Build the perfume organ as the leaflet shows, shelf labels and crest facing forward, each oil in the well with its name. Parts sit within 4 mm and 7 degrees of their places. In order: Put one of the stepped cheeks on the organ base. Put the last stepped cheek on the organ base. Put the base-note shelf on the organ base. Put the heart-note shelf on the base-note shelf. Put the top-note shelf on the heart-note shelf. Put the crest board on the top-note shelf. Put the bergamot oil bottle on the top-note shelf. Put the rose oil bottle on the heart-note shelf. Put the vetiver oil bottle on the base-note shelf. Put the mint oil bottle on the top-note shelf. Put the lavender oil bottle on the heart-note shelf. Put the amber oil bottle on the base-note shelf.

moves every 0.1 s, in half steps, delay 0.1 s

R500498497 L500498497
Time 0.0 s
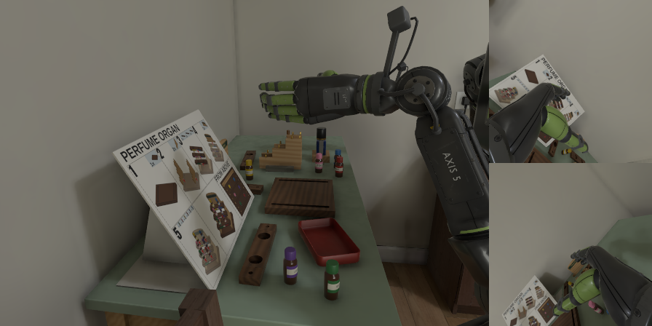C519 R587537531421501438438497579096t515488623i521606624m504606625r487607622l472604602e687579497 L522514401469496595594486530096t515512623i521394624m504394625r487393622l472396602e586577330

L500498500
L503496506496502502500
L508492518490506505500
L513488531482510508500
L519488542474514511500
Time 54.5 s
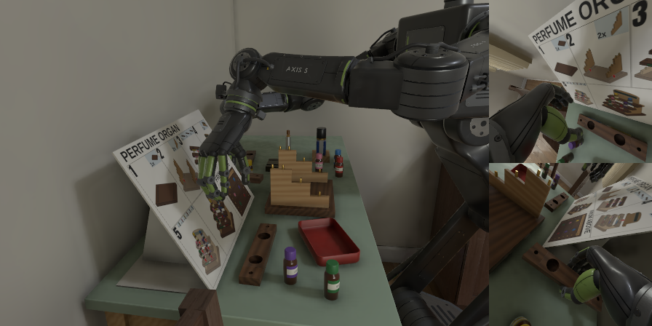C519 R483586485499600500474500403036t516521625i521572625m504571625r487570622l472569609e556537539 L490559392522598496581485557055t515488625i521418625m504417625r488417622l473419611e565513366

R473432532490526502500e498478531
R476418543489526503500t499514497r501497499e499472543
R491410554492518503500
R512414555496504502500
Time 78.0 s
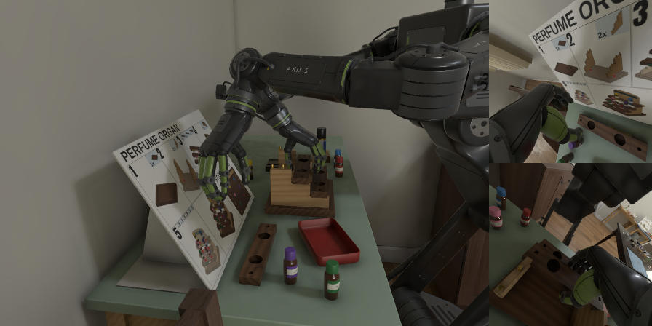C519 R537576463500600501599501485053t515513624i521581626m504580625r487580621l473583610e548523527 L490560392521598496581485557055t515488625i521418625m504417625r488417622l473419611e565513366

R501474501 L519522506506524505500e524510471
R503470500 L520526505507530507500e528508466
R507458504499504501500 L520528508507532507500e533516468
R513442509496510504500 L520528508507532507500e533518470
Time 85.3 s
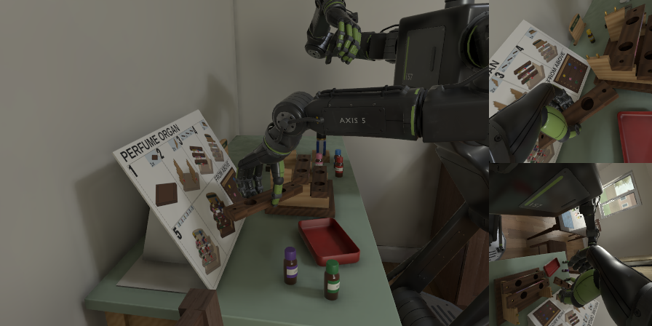C519 R563506481464590476549497413053t515513624i521581626m504581625r487581621l473583610e572494579 L508574412499600499557500418035t515480624i521430625m504430625r487431621l472433609e583519348

L510478531500540500500e474494519
L510476531500542500500
L511476532500542500500
L511478532500540500500
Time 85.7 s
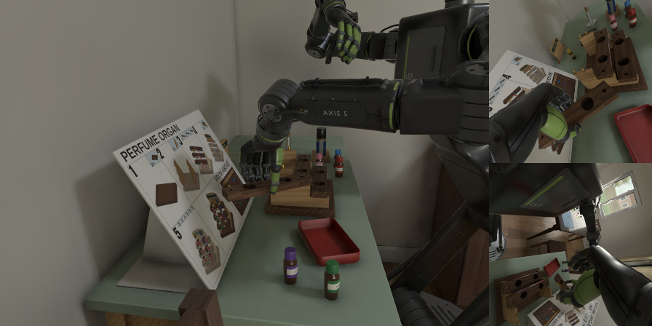C519 R563505481464590476549497413053t515513624i521581626m504581625r487581621l473583610e572494579 L510569418499600500528500404035t515480624i521430625m504430625r487431621l472433609e578518353

L511476532500542500500
L513478531501542499500
L513478531500540500500
L510478531500540500500
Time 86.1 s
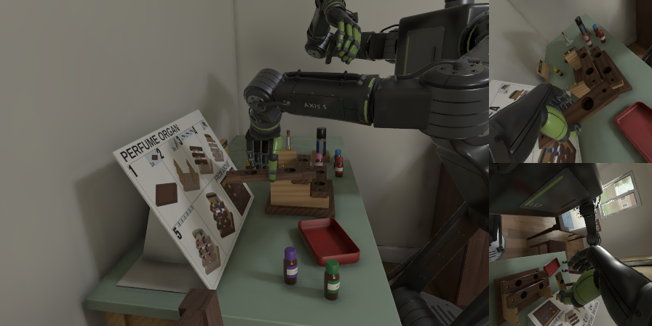C519 R563506481464590476549497413053t515513624i521581626m504581625r487581621l473583610e572494579 L513565425500600500497500400035t515480624i521430625m504430625r487431621l472433609e571518359

L511476532500542500500
L511478532500542500500e468488541
L510478531500540500500e468482541
L513478531500540500500
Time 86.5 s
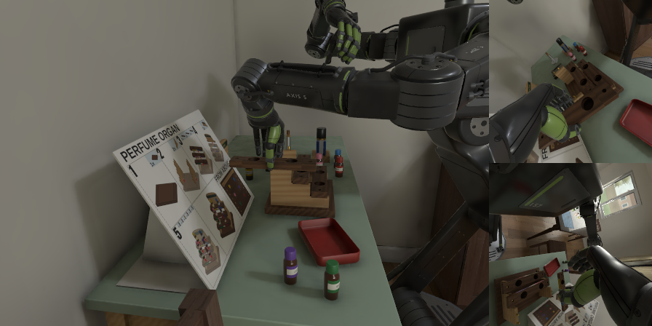C519 R563506481464590476549497413053t515513624i521581626m504581625r487581621l473583610e572494579 L515560432499600500465500406035t515480624i521430625m504430625r487431621l472433609e565517367

L513478531499542499500
L513478531499542499500
L513478531500540500500
L513478531500540500500
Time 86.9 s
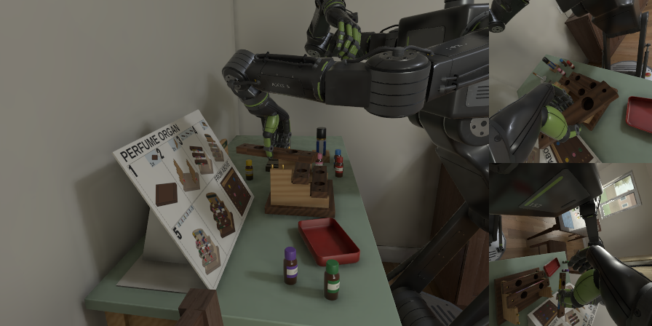C519 R563506481464590476549497413053t515513624i521581626m504581625r487581621l473583610e572494579 L517556439500600500438500422035t515480624i521430625m504430625r487431621l472433609e559514377

L511478529500542500500
L511480529500542500500
L513480531500540500500e481478553
L511480532500540500500e484468553
